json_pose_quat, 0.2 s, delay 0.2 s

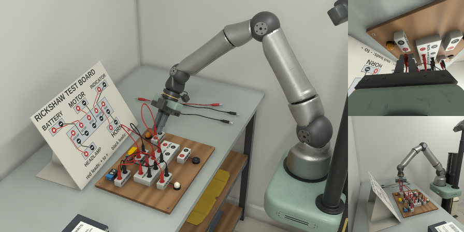R 585 106 74, 15 57 -80, -97 25 0, 10. Camera -100 1265 1048, 39 -73 -56, -89 -46 -2
{"arm": {"position": [0.585, 0.106, 0.074], "rotation": [0.247, -0.580, 0.752, 0.191], "gripper": 0.010}}

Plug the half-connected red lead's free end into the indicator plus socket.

{"arm": {"position": [0.585, 0.106, 0.066], "gripper": 0.000}}
